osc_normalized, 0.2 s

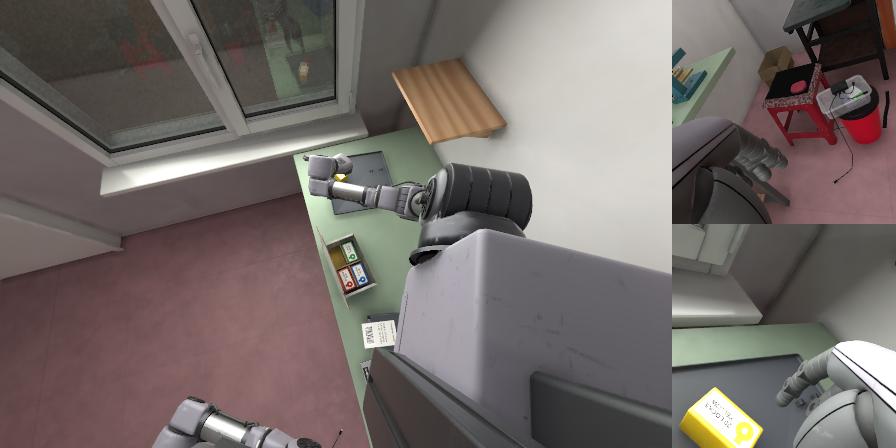R 311 -580 124, 1 -8 -100, -46 -89 7, 29, tips 23 21 125, 24 90 126, 5 40 64, -11 40 66, -27 37 59. L 383 390 70, 9 4 -100, 92 -39 6, 96, tips 15 12 123, 26 -105 124, 5 -106 125, -16 -106 122, -40 -102 103. Base. Head -74 69. Camera 175 -54 924, 10 -35 -93, -96 -27 0

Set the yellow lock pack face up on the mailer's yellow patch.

[0.047, -0.115, -0.002, 0.078, 0.004, -0.198, 0.41, 0.000, 0.000, 0.000, 0.000, 0.000, 0.000, 0.000, 0.000, 0.000, 0.000, 0.000, 0.000, 0.000, 0.000, 0.000, 0.000, 0.000, 0.000, 0.000, 0.000, 0.000, -1.00, 0.000, 0.000, 0.000, 0.000, 0.000, 0.000, 0.000, 0.000, 0.000, 0.000, 0.000, 0.000, 0.000, 0.000, 0.000, 0.000, 0.000, 0.000, 0.000, 0.000]
